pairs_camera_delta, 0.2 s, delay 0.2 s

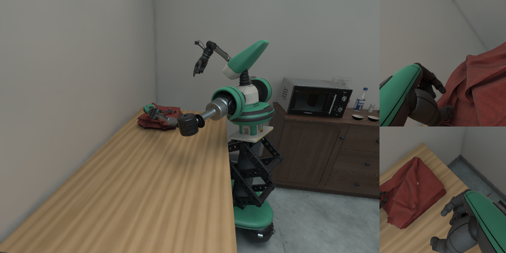R 45 -387 1481, -30 92 -27, -36 15 92, 27, tips 15 18 124, 15 76 125, 6 43 74, -10 40 66, -21 39 59. L -282 -87 1467, -29 43 85, 31 89 -35, 14, tips 15 -26 124, 15 -67 126, 6 -44 75, -10 -41 66, -22 -40 59. Base. Camera 1434, 4 -91 -42

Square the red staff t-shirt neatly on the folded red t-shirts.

R: thumb thumb_x=+0 thumb_y=+0 thumb_z=+0 index index_x=+0 index_y=+0 index_z=+0 middle middle_x=+0 middle_y=+0 middle_z=+0 ring ring_x=+0 ring_y=+0 ring_z=+0 little little_x=+0 little_y=+0 little_z=+0 | L: position x=+2 y=-4 z=+8 rotation rx=+0.6 ry=-6.6 rz=-2.9 grip=+7 thumb thumb_x=+0 thumb_y=+6 thumb_z=+0 index index_x=+0 index_y=-7 index_z=+0 middle middle_x=+0 middle_y=+0 middle_z=-1 ring ring_x=+0 ring_y=+0 ring_z=-1 little little_x=+0 little_y=+0 little_z=+0 | base forward=+0 left=+0 turn_left=+0.0
